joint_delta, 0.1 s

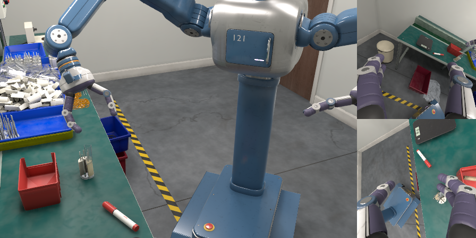R joints 135 29 75 21 -57 23, 647 -308 221, 23 56 -80, 59 -73 -34, 89, tips 0 -55 146, 12 51 147, -12 51 147. L joints 172 72 117 -36 -15 64, 588 292 282, 70 -55 -46, -46 -84 30, 126, tips 0 75 145, 12 -74 147, -12 -74 147. Torso joints 670. Camera 1336 231 668, -81 -34 -47, -39 92 0

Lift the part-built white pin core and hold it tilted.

R488480482419505662488t500507500i500495500m500495500 L500500500499499500500
